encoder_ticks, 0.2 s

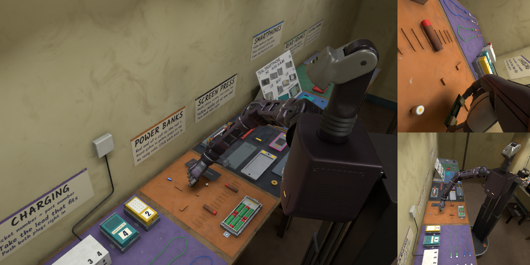R joints 31 59 -83 62 -4 22 28, 420 -368 860, 35 -15 -93, 45 89 2, 34, tips 12 5 104, 13 67 105, 5 37 59, -8 34 52, -18 33 47. Torso joints 881. Base. Camera 276 568 1885, 10 -78 -62, -99 -15 2
2399,2724,1108,2754,2000,2298,2372,34,12,5,104,13,67,105,5,37,59,-8,34,52,-18,33,47,881,0,0,2048

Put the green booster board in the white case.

2274,2790,1237,2930,2078,2138,2329,20,12,9,105,13,63,104,5,37,59,-8,34,51,-18,33,48,881,0,0,2048
